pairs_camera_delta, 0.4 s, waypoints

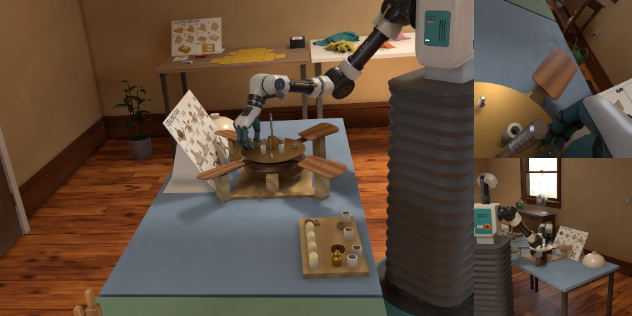R 50 -43 1760, 13 93 34, -72 32 -62, 13, tips 21 32 124, 23 58 125, 4 61 126, -10 43 56, -22 42 51. Base. Camera 1524, -9 -92 -38

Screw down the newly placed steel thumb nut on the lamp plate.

position x=+0 y=-1 z=+1 rotation rx=+0.1 ry=+0.4 rz=+0.0 grip=+8 thumb thumb_x=+0 thumb_y=-5 thumb_z=+0 index index_x=+0 index_y=+5 index_z=+0 middle middle_x=+0 middle_y=+5 middle_z=+0 ring ring_x=+0 ring_y=+0 ring_z=+0 little little_x=+0 little_y=+0 little_z=+0 | base forward=+0 left=+0 turn_left=+0.0
